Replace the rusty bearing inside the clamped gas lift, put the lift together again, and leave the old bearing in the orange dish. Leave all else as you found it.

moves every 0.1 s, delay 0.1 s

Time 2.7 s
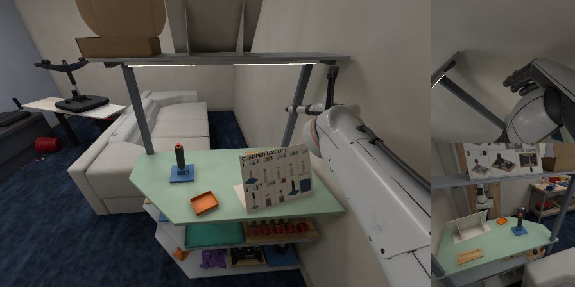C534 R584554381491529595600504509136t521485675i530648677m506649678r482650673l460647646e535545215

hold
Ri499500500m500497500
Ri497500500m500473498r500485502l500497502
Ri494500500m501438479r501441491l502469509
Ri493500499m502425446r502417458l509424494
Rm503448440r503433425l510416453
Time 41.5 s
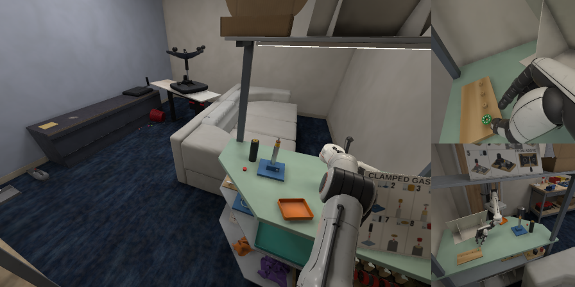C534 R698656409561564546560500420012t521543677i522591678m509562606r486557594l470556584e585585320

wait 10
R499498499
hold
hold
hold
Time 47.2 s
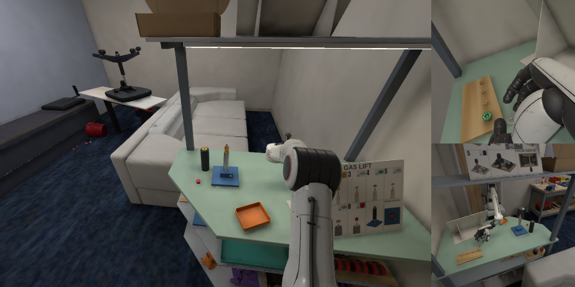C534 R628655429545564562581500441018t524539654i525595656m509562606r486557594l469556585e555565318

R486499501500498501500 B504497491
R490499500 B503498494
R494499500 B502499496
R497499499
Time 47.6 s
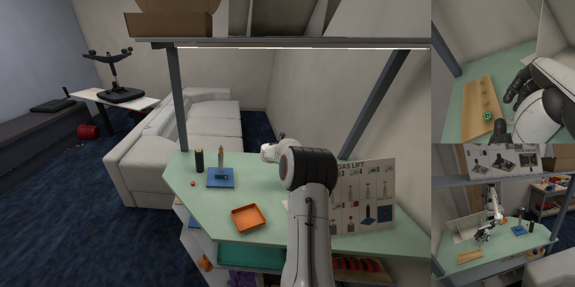C534 R621655430543564564583500444018t524539654i525595656m509562606r486557594l469556585e553564317

hold
hold
hold
hold
R500494499e500496500
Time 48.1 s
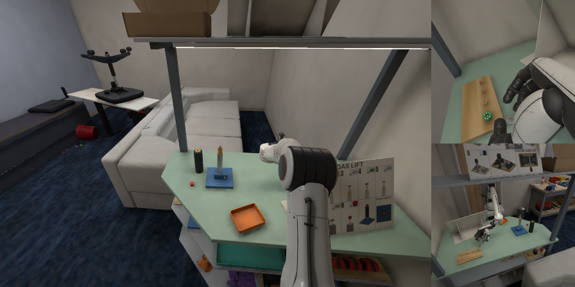C534 R620655430543564563583500444018t524539654i525595656m509562606r486557594l469556585e552564317

R500486499e500487500
R500478499e500480500
R500474499e500477499
R500474499e500478499
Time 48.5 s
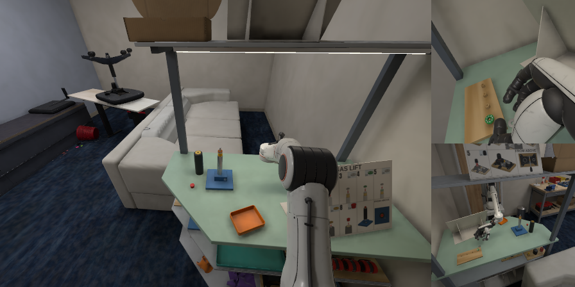C534 R620654430543564564583500444018t524539654i525595656m509562606r486557594l469556585e552562317

R500476499e500479500
R500479499e500480501
R500484499e500482503
R500492499e500490503
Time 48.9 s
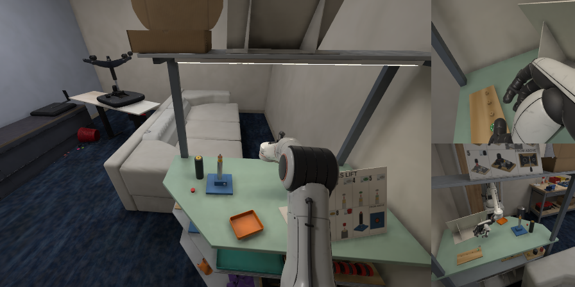C534 R620654430543564563583500444018t524539654i525595656m509562606r486557594l470556585e552563317

hold
hold
hold
hold
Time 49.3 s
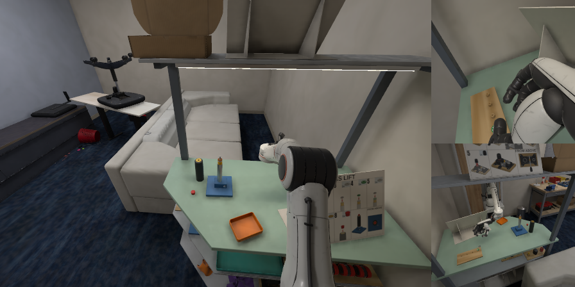C534 R620655430543564563583500444018t524539654i525595656m509562606r486557594l469556585e552564317

R501501499498498501500
R502504498495497502500
R503507497493495503500
R504509496491493504500
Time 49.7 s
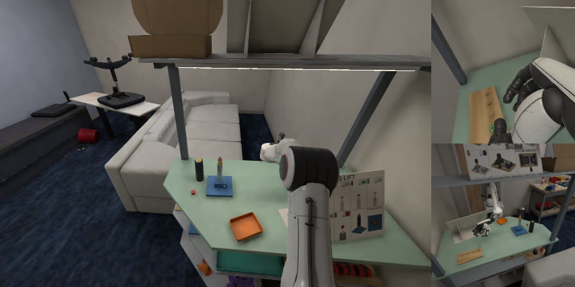C534 R620657429539570561585499448018t524539654i525595656m509562606r486557594l469556585e553564316

R505511495489491505500
R505512496487491505500
R505512496487491505500
R504513496488491506500
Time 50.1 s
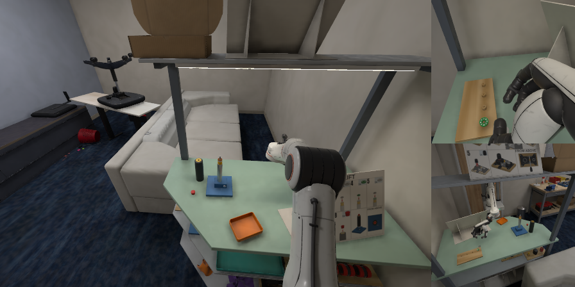C534 R622663427527581552591496458018t524539654i525595656m509562606r486557594l470556585e556564316

R505513496488491506500
R505513497487491505500
R505514497487491505500
R505513496488491505500
